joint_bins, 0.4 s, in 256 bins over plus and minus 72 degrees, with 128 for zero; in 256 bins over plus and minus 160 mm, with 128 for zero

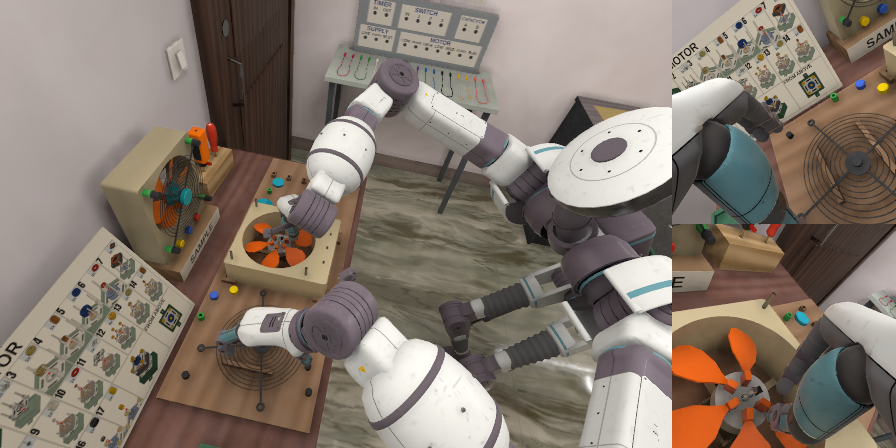R joints 150 30 -115 95 84 -109 137, 788 -199 926, -4 -9 -100, 16 -98 8, 4, tips 22 41 153, 24 75 155, 9 55 80. L joints 133 45 -79 94 77 -72 30, 863 164 1017, 0 0 -100, -94 34 0, 119, tips 22 14 152, 30 -130 154, 6 -130 154. Torso joints 271. Base. Camera 860 443 1697, -20 -64 -74, -98 17 11

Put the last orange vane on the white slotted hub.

139 143 128 147 122 130 114 18 128 125 128 128 130 127 128 129 133 128 128 128 128 128 128 128 255 128 128 128 128 128 128 128 128 128 128 128 128 128
